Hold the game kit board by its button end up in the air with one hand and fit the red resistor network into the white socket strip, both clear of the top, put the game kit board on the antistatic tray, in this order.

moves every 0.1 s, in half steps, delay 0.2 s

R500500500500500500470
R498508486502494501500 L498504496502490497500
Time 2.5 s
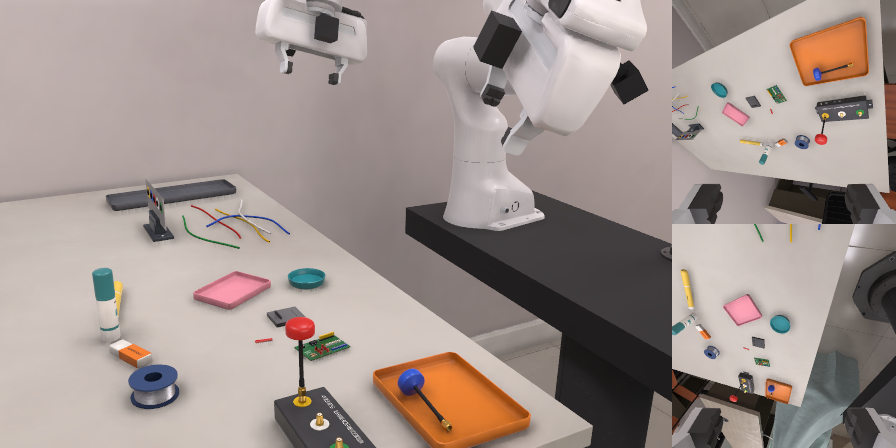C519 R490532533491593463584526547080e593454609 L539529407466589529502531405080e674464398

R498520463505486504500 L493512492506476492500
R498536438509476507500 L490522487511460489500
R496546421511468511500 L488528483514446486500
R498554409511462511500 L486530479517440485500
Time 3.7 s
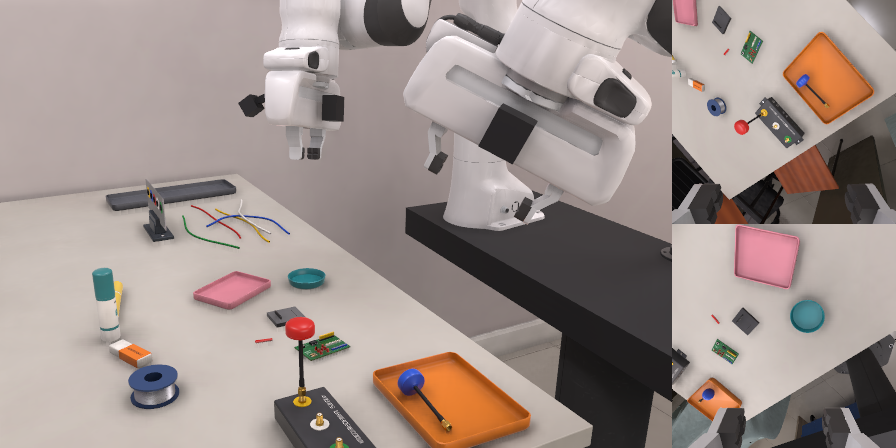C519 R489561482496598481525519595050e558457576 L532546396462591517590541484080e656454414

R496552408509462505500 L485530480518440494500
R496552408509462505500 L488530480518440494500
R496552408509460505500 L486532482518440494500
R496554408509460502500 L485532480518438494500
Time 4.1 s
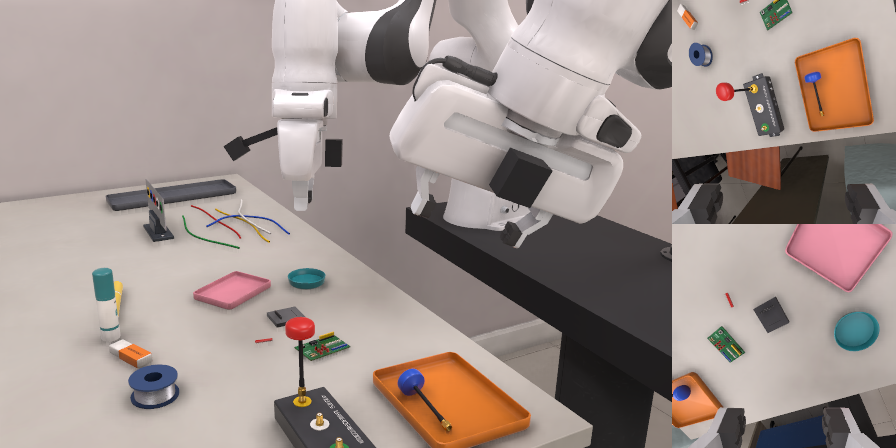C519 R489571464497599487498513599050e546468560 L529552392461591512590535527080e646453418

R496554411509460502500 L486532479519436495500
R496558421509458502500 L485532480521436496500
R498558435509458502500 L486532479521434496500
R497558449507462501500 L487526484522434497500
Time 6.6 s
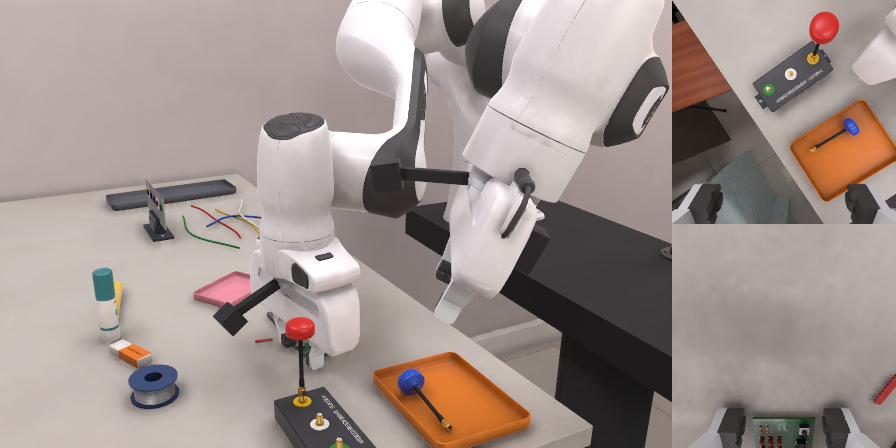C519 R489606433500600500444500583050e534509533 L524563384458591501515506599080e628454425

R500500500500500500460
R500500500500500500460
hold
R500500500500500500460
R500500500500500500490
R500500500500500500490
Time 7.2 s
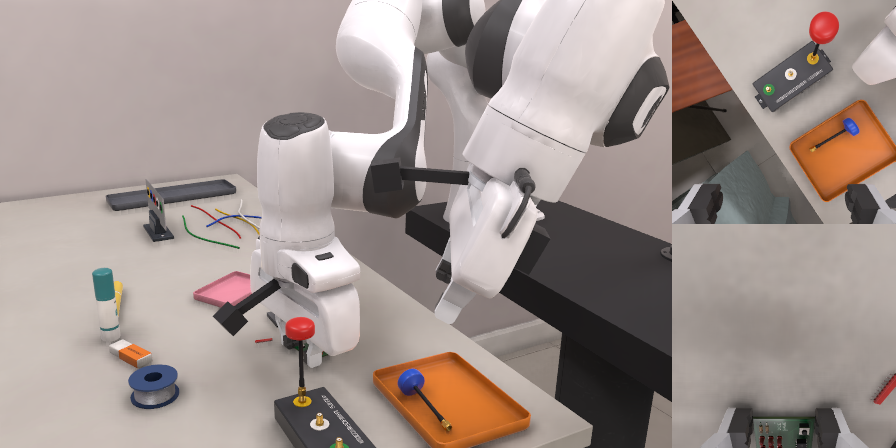C519 R489606433500600500444500583038e534509533 L524563384458591501515506599080e628454425

R500500500500500500490
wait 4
R500480500 L500500500507484495460
R499458502 L498502503515466491460
R493438512496502499500 L489506517519452489460
R488438529492502497500 L474510536521444486500
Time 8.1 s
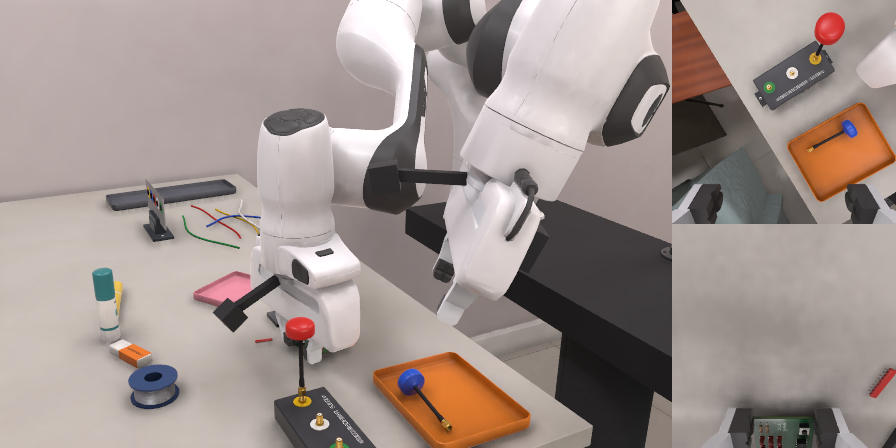C519 R488600433500600499444501583038e535506534 L523564385462592501497498600078e628454425

R476448553489504494500 L457516558521442486466
R469464572485504490500 L445524574518444486500
R462474584480506490500 L439526581516446487500
R460474586480506490500 L439524581514448488500e441526553
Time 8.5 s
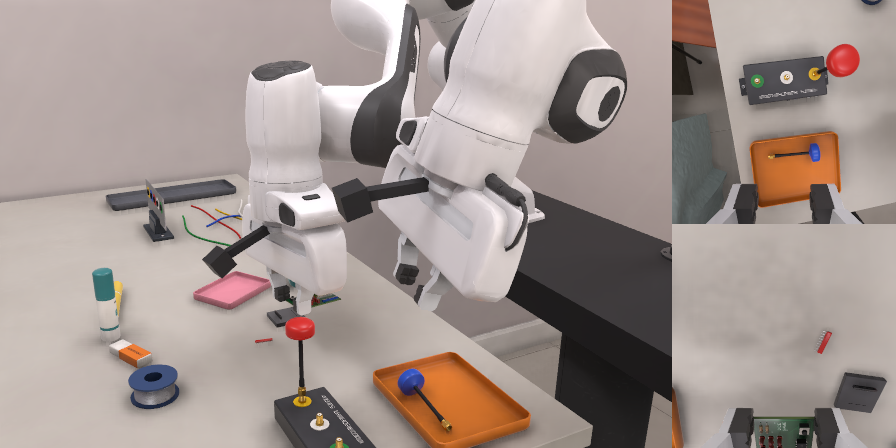C519 R482590446504599489447512584038e532491545 L513568398472596500454486588033e619456430

R464474584480506490500 L440524580514448488500
R462474587480506490500 L439524581511448489500
R460474586481506488500 L438526579510448487500
R462474584481506488500 L440526580509448489500
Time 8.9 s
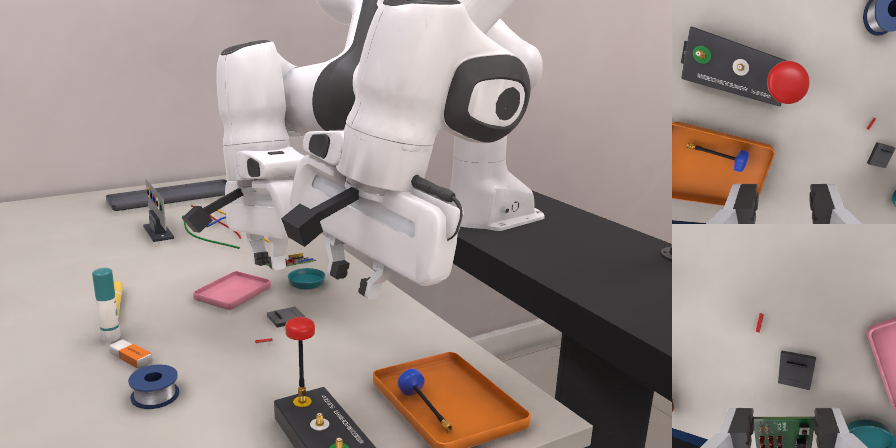C519 R474584464511596473452529583038e528480561 L499574416481598500421485559033e606463442

R462476584481506488500 L440526580509446489500
R462474587480506490500 L441526578509446489500
R461472589481506488500 L443532572506444489500
R461472589480506487500 L451540566504444488500e454566548
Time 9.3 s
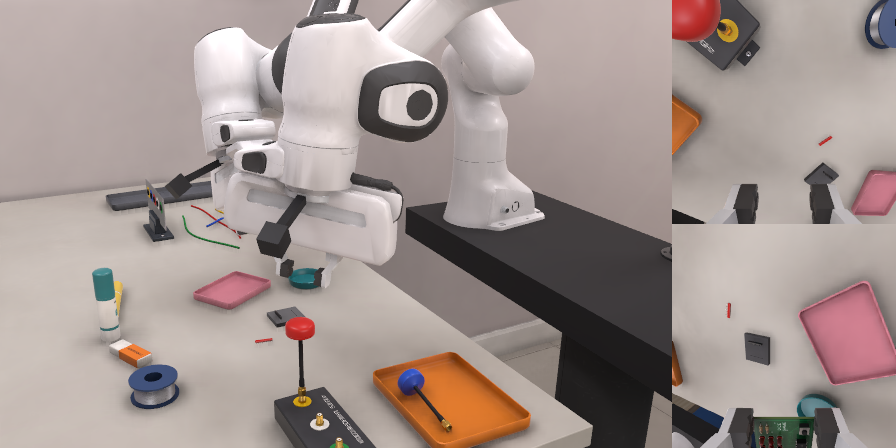C519 R466579481516590460458542580038e527473575 L487579431490599500404490525033e595474453

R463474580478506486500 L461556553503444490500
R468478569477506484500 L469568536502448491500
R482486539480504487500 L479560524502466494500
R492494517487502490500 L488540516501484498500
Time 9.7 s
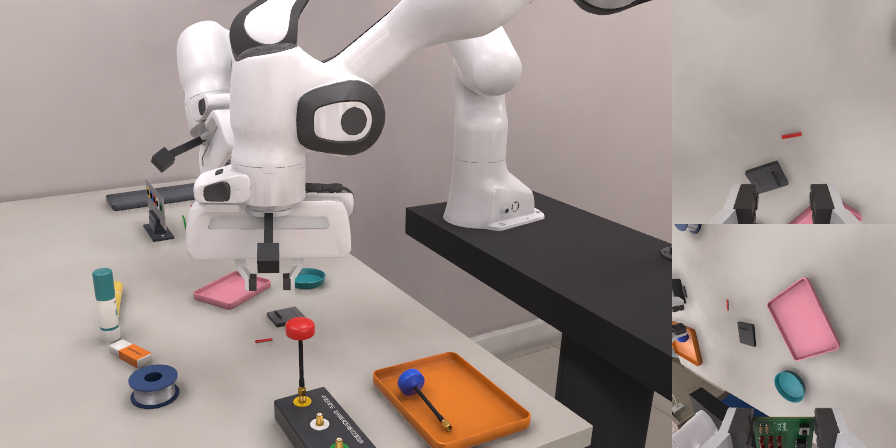C519 R458573498522581446467559574038e526471588 L477591443499600499402499482033e585490462

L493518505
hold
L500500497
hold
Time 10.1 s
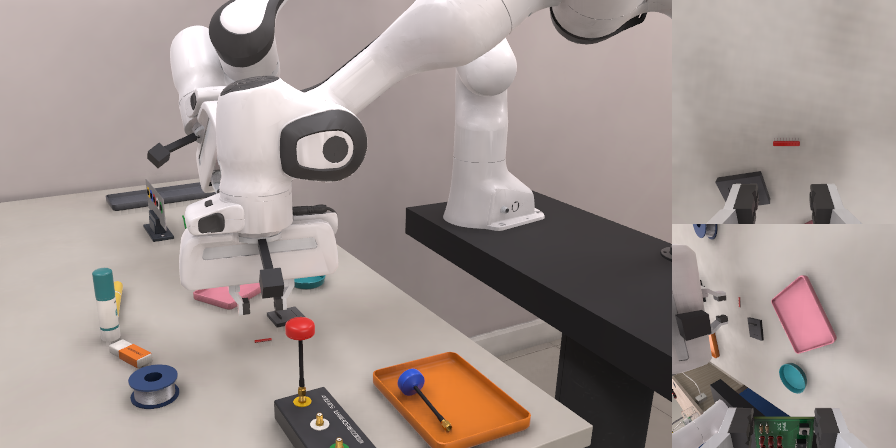C519 R457572500525577441470564571038e525471591 L475596445500600500403500475033e582494463

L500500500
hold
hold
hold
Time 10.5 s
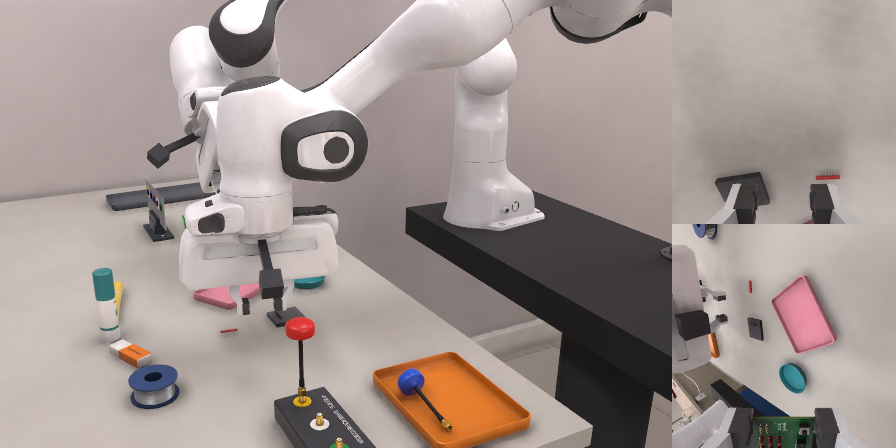C519 R457572500525577441470564571038e525471591 L476596445500600500403500475033e582494463

hold
L484502508
L465502518500498500500
L451506527501496498500
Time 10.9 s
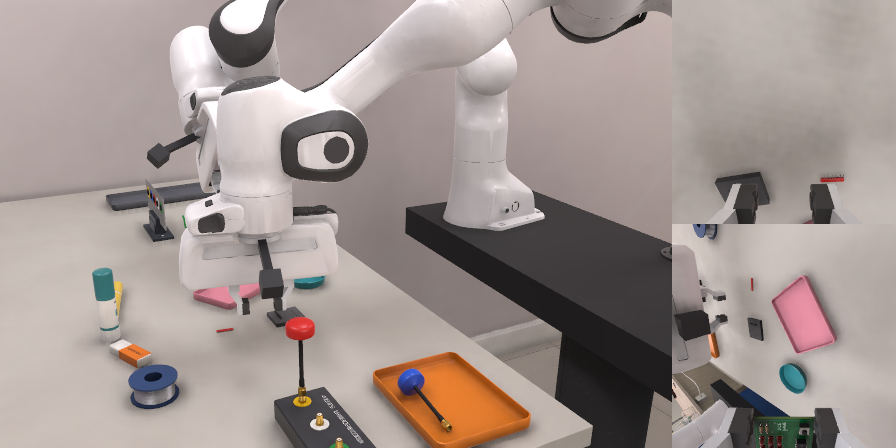C519 R457572500525577441470564571038e525471591 L473597446500600500403500475033e581495463

R500500500 L445504531
L454504523500498500500
L469502517
L484500508
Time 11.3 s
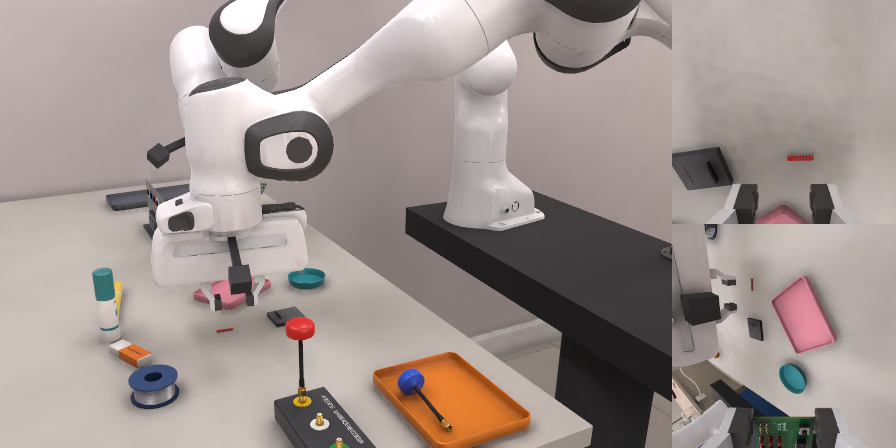C519 R457572500525577441470564571038e525471591 L464597451501600500404501473033e576506461

hold
hold
hold
L500510500500498500500
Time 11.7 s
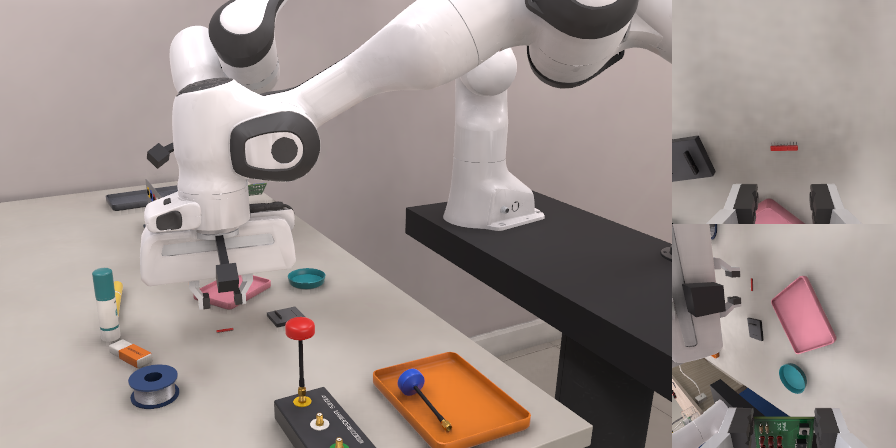C519 R457572500525577441470564571038e525471591 L461597452501600500404501473033e574508460

L500522500500496500500
L500530500
L500528500
L500524500
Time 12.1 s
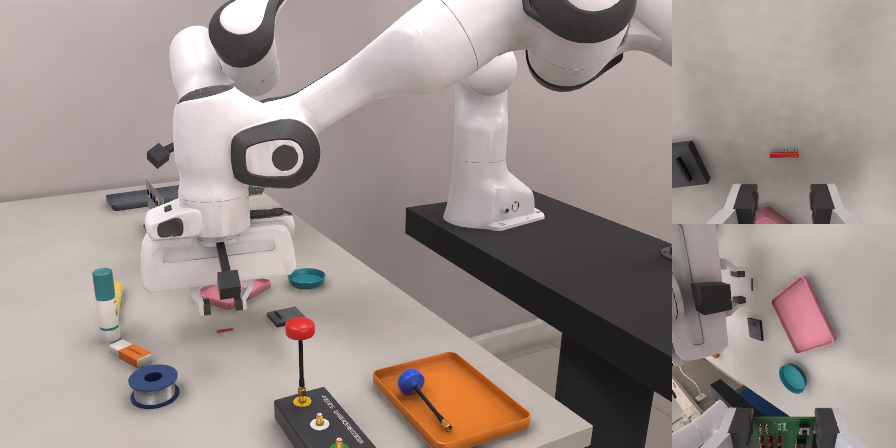C519 R457572500525577441470564571038e525471591 L461602452501600500404501471033e574510460

L500518500500498503500
L500514500
L500510500500500500500
hold
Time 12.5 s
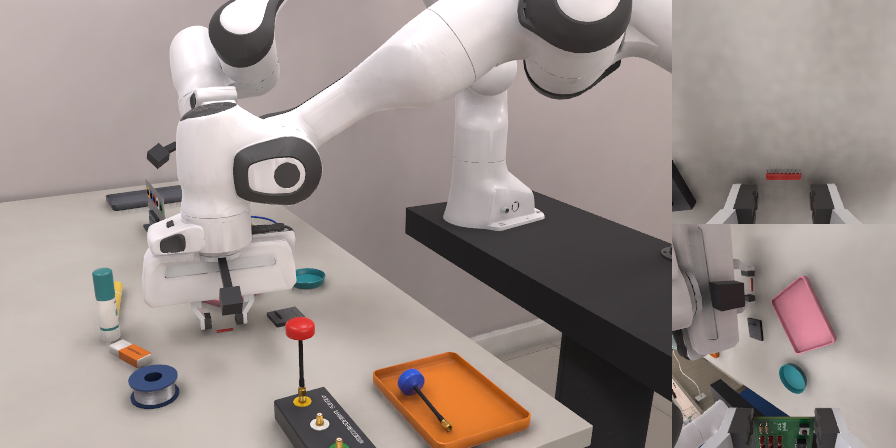C519 R457572500525577441470564571038e525471591 L461606452500600500405500470033e573512460

hold
hold
L500500500500500500467
hold
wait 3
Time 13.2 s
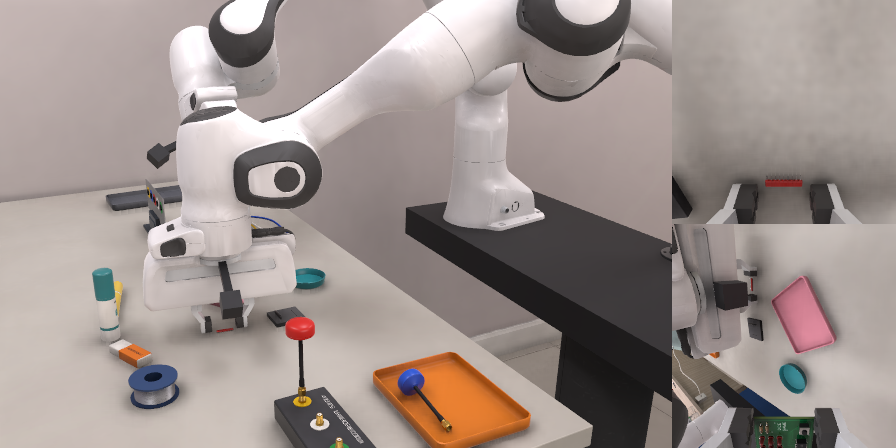C519 R457572500525577441470564571038e525471591 L461606452500600500405500470024e573512460

hold
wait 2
R502500491 L500476500
R506498479 L503448500502500501500
R511496470 L513422493509498505500
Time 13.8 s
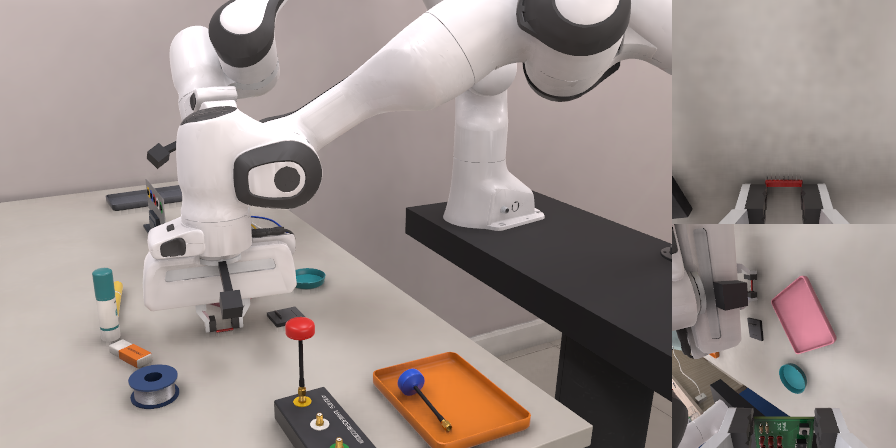C519 R457572499525577441470564571038e525471590 L462605452500600500405500470022e573511460

R510496465499500502500 L529418482518498506500e532418495
R510498465 L541418471528498509500
R510498465 L553426465535496510500
R512496459 L558430462537494511500
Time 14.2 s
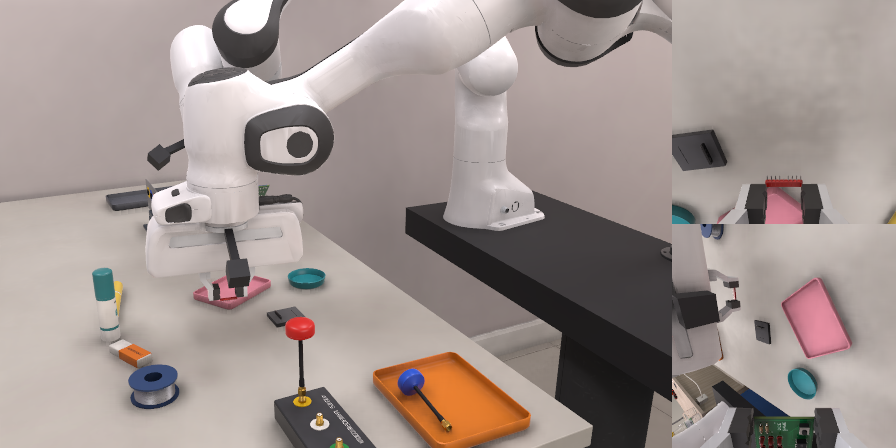C519 R459572492525577441470564571038e524472588 L467587449493599513405498469022e581493458

R516496451 L558430465540496511500
R521496438 L556428478541496512500
R526496421 L551424490543496513500
R530496414 L546424506544496512500
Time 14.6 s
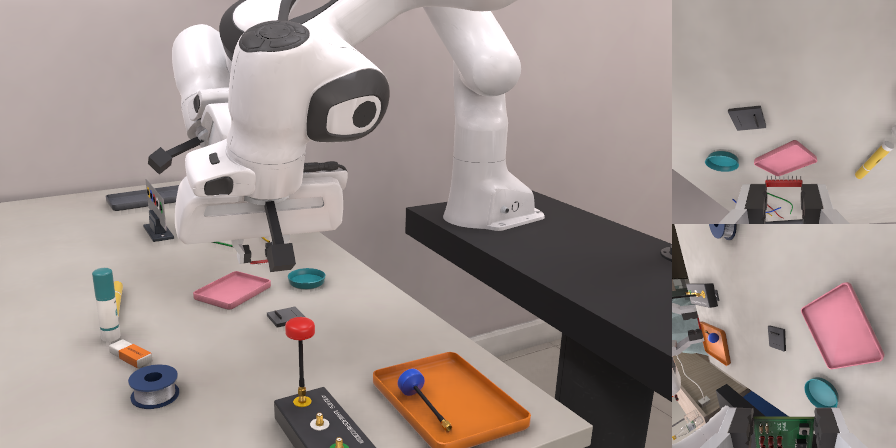C519 R462571483525577441470564571038e523474583 L478574442483591537406497466022e593474447

R528498415 L540424517543498511500
R528498415 L535432530538498510500
R527496420 L523448541532498508500
R518496448 L496494553519500505500
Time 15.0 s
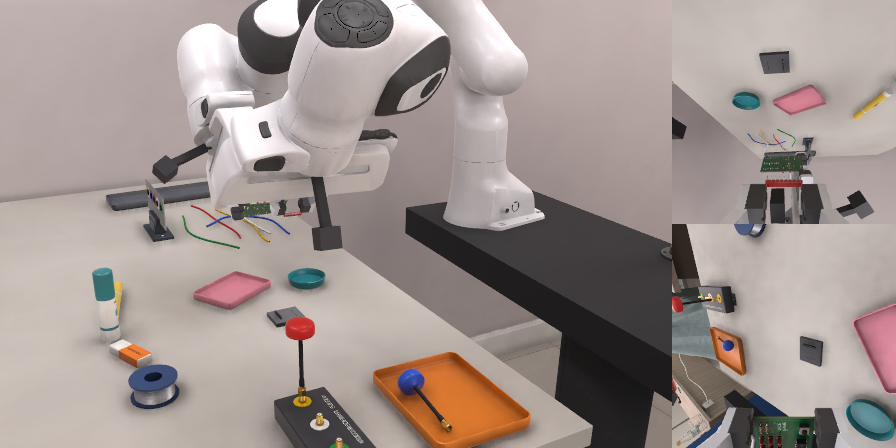C519 R470570462525577441470564571038e522478574 L489555446472571565408499461022e605463438

R506500482 L471536559
L470546551e460530532
L482530529
L491512511
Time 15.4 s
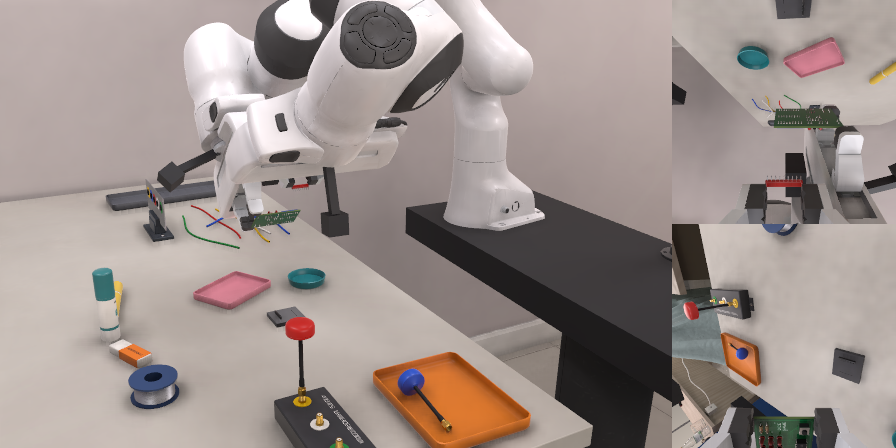C519 R472570456525577441470564571038e522480570 L486558456471565571408500462022e601466442

R499498502 L496506505
hold
hold
L495508509
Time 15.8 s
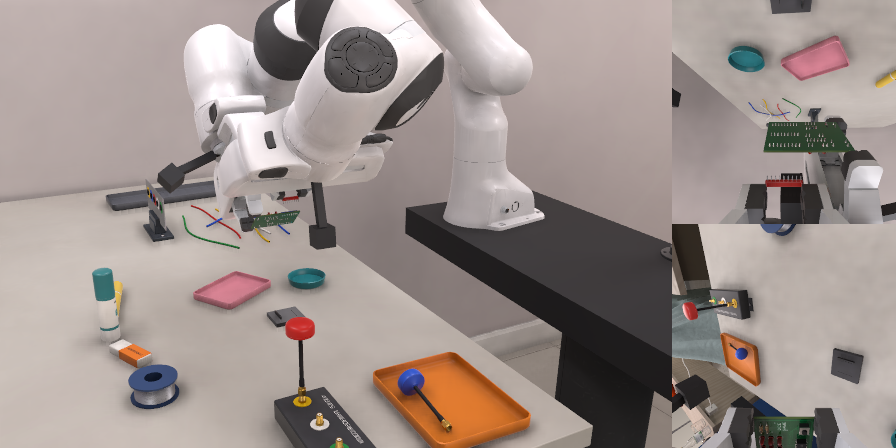C519 R472570456525577441470564570038e522480571 L485560458470564570408500461022e600467443

L492516519
L490520525
L491516521
L494512513
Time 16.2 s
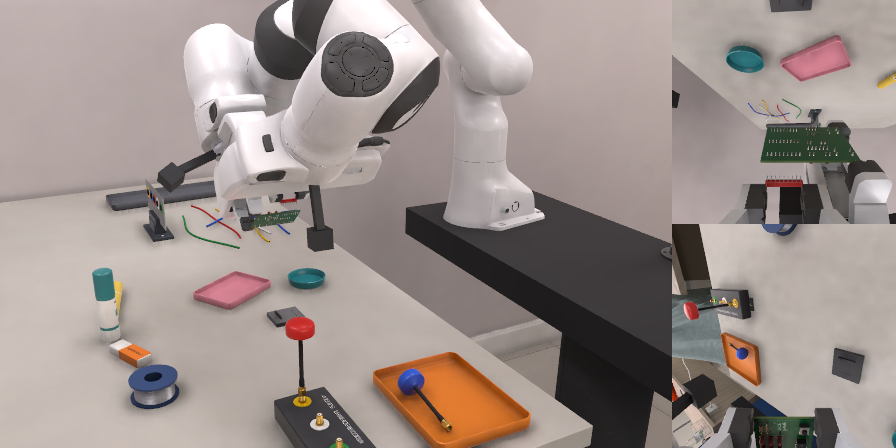C519 R472570456525577441470564570038e522480570 L483563462470564570408500461022e598469444

L497508508
L499504502
L501504498
hold
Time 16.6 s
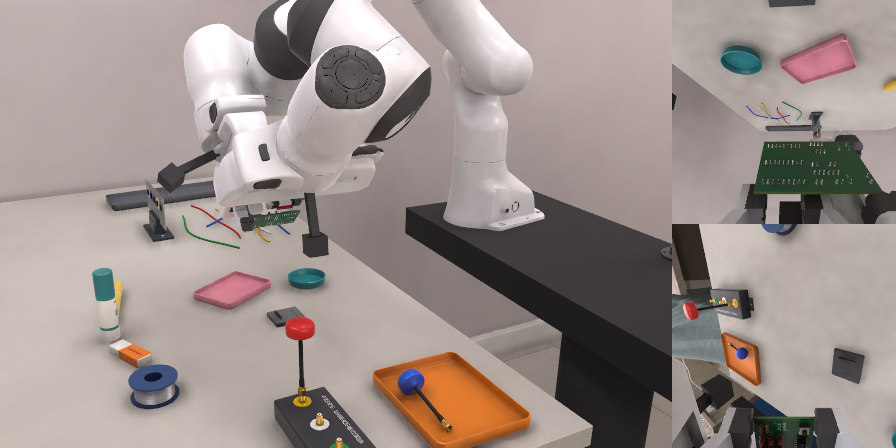C519 R472570456525577441470564570038e522480571 L482565464470564570408500461022e597470445

L501502498
hold
hold
hold
L500500497
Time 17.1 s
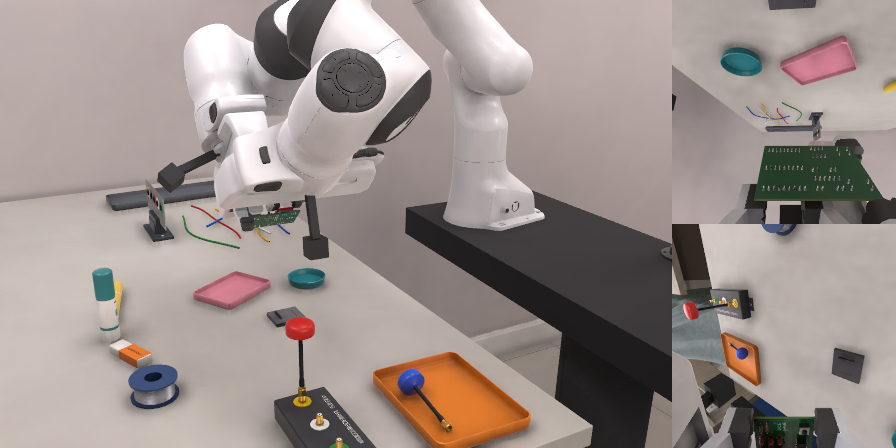C519 R472570456525577441470564570038e522480571 L482566463470564570408500461022e597470445

L500502497
L501504496
hold
L501502498
L501502498
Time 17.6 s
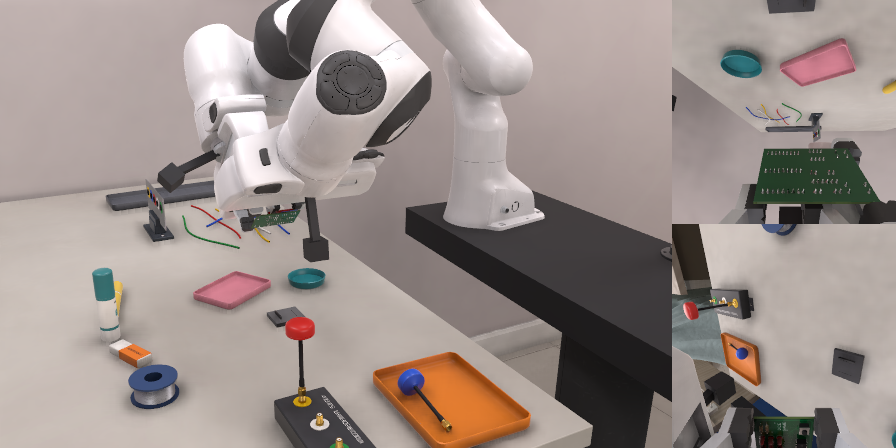C519 R472570456525577441470564570038e522480571 L483566463470564570408500461022e596470445

hold
R500500500
hold
L500500500500500500510
L500500500500500500504
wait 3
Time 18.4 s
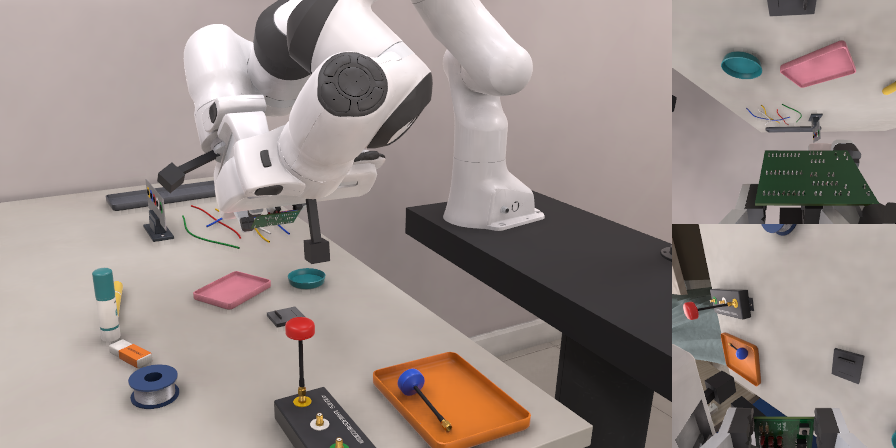C519 R472570456525577441470564570038e522480571 L483567463470564570408500461022e596470445

hold
L501498498
L503486490
L509472479
L518462464
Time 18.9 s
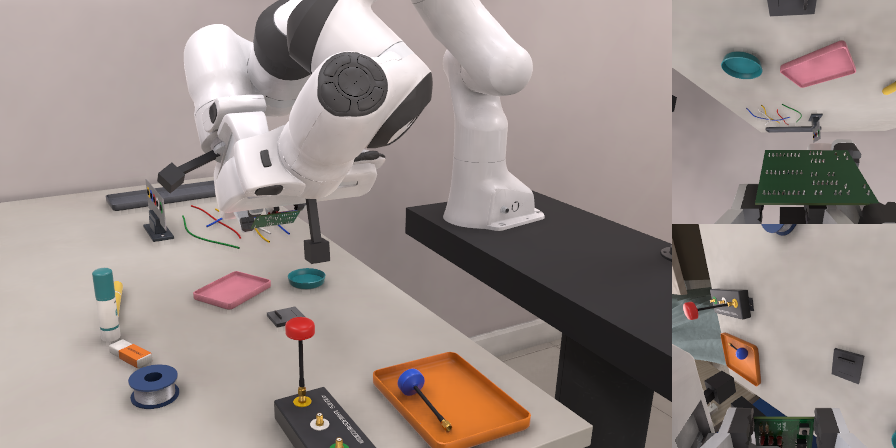C519 R472570456525577441470564570038e522480570 L483566462470564570408500461026e597470444

L527460455
L529462457496504505500
L530470468490512515500
L528482481479528537500
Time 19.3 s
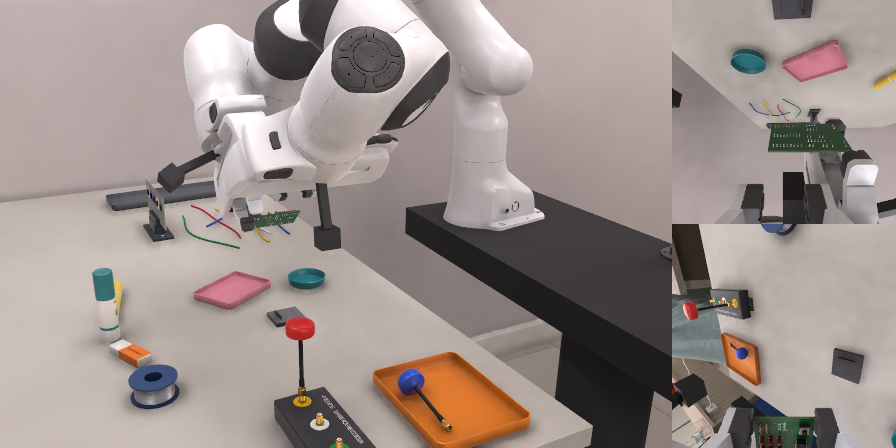C519 R472570456525577441470564570038e522480571 L488558454470564570408499461026e604464440

L521494489465542557500
L515502497458550566500
L510506500458552569500
L503508502460550567500
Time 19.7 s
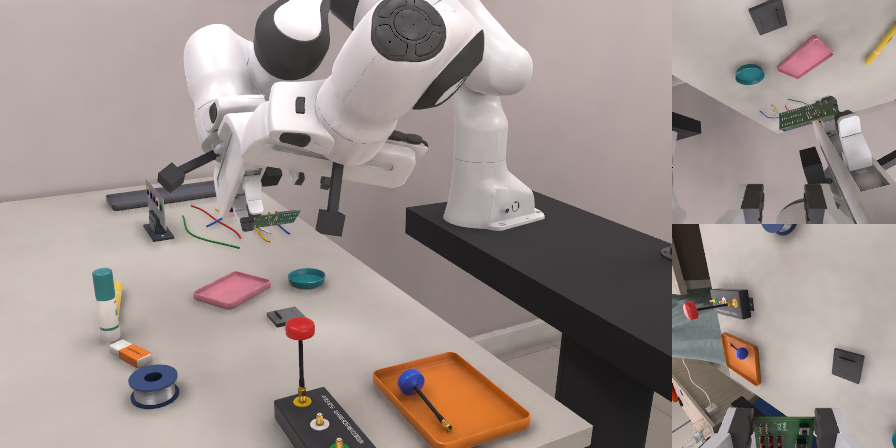C519 R472570456525577441470564570038e522480570 L493555450464567565408462488026e611460438

L499510502461546563500
L492514507462544562500
L486522512464542558500
L477532523474532543500
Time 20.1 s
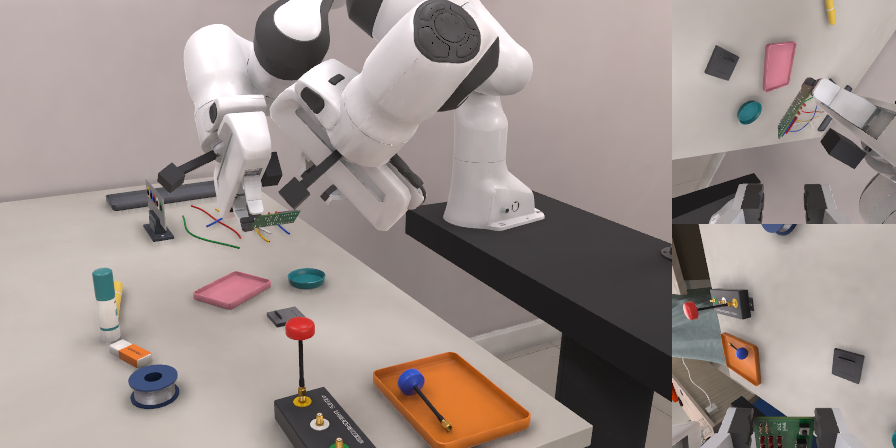C519 R472570456525577441470564570038e522480571 L494556450453566559443427537026e612459438

L471536531486518524500e464522530
L471536533494508511500
L473534535
L477528525
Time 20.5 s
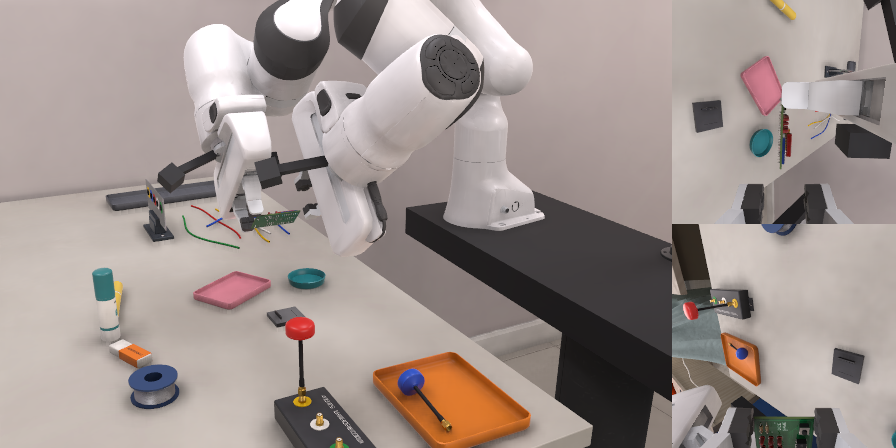C519 R472570456525577441470564570038e522480570 L488563456448562558475423559026e605464443

L482520519500498500474
L489510511500498500500
L495506506
L499504502
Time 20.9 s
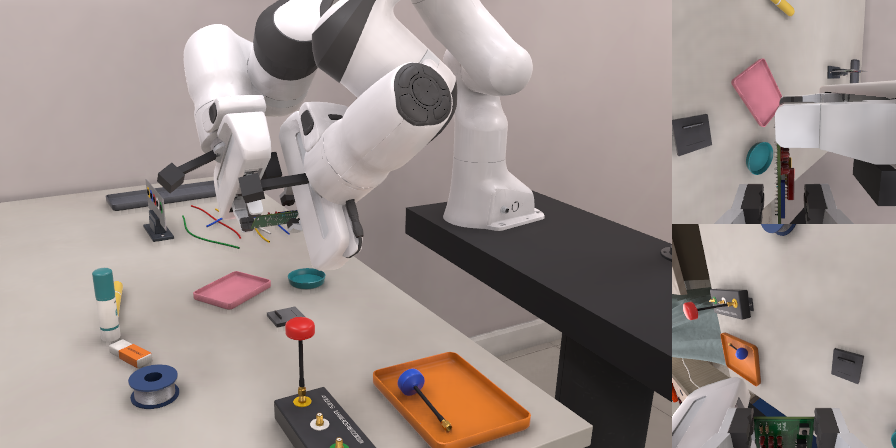C519 R472570456525577441470564570038e522480571 L483569461447562558475423559026e600468446

L499502502
hold
hold
R501500498
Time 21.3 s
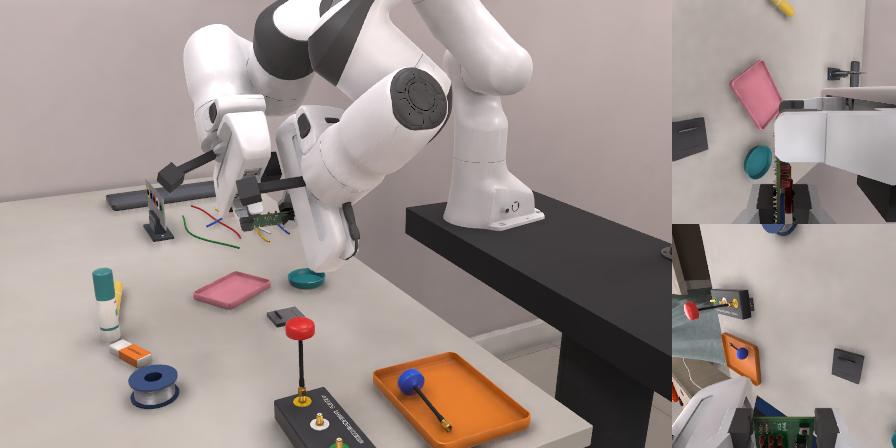C519 R472570456525576440470565570038e522480571 L483570461447562558475423559010e600468447

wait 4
R500500500500502500510
R500500500500502500506
hold
hold
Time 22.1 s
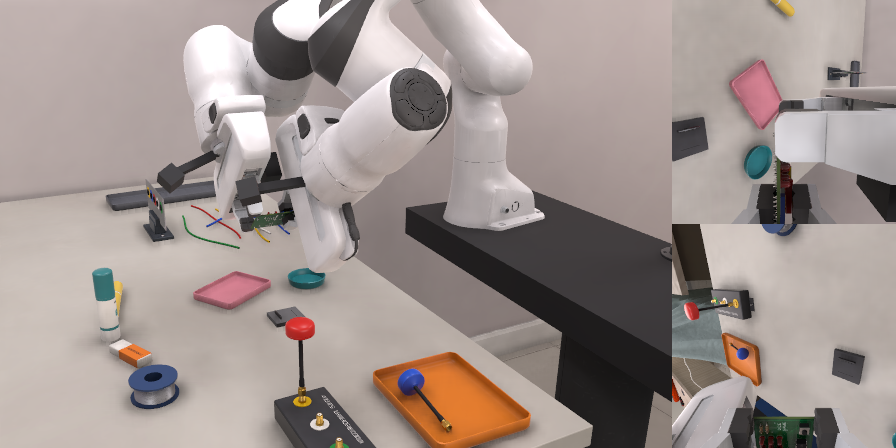C519 R472570456525576440470565570038e522480571 L483569461447562558475423559010e600468447

hold
hold
R503500502
R510502503
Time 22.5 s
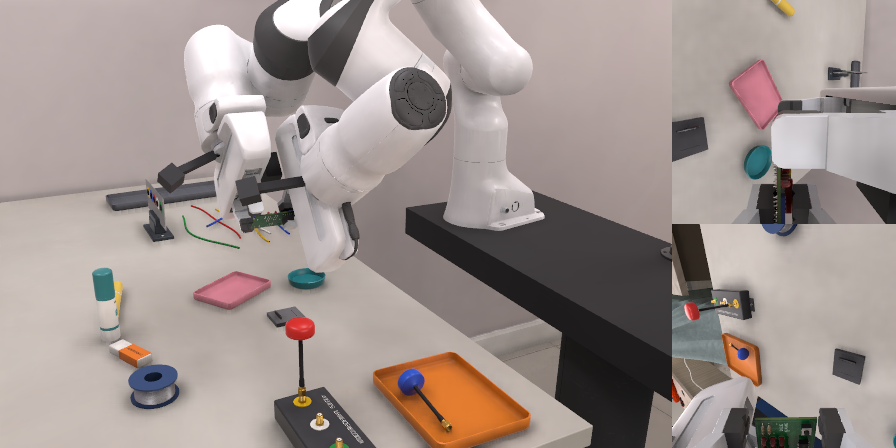C519 R472570456525576440470565570044e522480571 L483570462447562558475423559010e600468447

R513502503
R510502503
R508500503
R503500502500498500500
